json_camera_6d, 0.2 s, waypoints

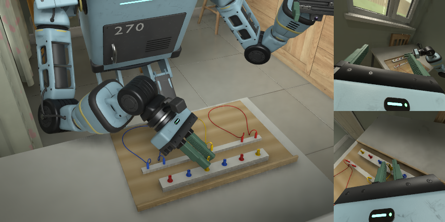R 88 107 746, 73 68 4, -47 55 -69, 18. L 390 -233 840, -27 64 -72, -96 -17 21, 110. Camera 1354, -2 -80 -61
{"right": {"position": [0.088, 0.107, 0.746], "rotation": [0.493, -0.486, -0.722, -0.473, 0.546, -0.691], "gripper": 0.018}, "left": {"position": [0.390, -0.233, 0.840], "rotation": [-0.015, -0.749, -0.663, -0.963, -0.166, 0.210], "gripper": 0.110}}

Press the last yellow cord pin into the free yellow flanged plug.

{"right": {"position": [0.088, 0.107, 0.746], "rotation": [0.493, -0.486, -0.722, -0.473, 0.547, -0.691], "gripper": 0.018}, "left": {"position": [0.390, -0.233, 0.840], "rotation": [-0.015, -0.749, -0.663, -0.963, -0.166, 0.210], "gripper": 0.110}}
